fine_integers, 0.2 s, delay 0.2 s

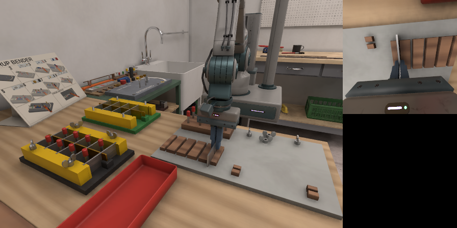R 533 47 45, 0 0 -100, -1 -100 0, 3. Base. Camera 1043 167 371, -81 -43 -40, -46 89 -3
53336,4672,4462,-31407,171,-69,326,0,0,0

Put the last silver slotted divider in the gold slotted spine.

53075,4026,9448,-31410,175,-67,27,5,0,0
